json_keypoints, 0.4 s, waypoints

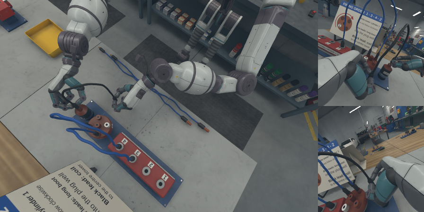R 1036 -121 138, 27 78 -56, 94 -34 -2, 2, tips 25 41 134, 28 73 135, 9 56 78. L 904 -42 102, 43 -67 -61, -84 -54 0, 3, tips 25 -41 134, 27 -73 135, 9 -56 78. Base. Camera 994 231 719, -31 -16 -94, -64 77 8
{"right": {"points": [1003.5, -214.8, 205.3, 1025.7, -117.2, 138.3, 1046.7, -124.8, 137.8], "thumb": [25.0, 41.3, 133.6], "index": [27.5, 72.6, 135.0], "middle": [8.9, 55.5, 78.4]}, "left": {"points": [852.7, 37.8, 174.4, 894.6, -48.6, 101.5, 913.8, -36.3, 101.6], "thumb": [24.6, -41.4, 133.6], "index": [26.8, -72.8, 135.3], "middle": [8.9, -56.2, 78.3]}, "base": [0.0, 0.0, 0.000]}

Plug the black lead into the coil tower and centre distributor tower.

{"right": {"points": [1004.0, -214.6, 197.1, 1027.2, -117.4, 129.9, 1046.0, -124.3, 129.5], "thumb": [27.0, 61.4, 123.5], "index": [30.9, 53.6, 124.0], "middle": [9.0, 55.3, 78.4]}, "left": {"points": [853.3, 38.0, 174.3, 896.4, -47.7, 101.4, 913.2, -36.9, 101.5], "thumb": [25.1, -48.1, 130.7], "index": [27.8, -66.4, 132.3], "middle": [8.9, -56.3, 78.3]}, "base": [0.1, -0.2, 0.000]}
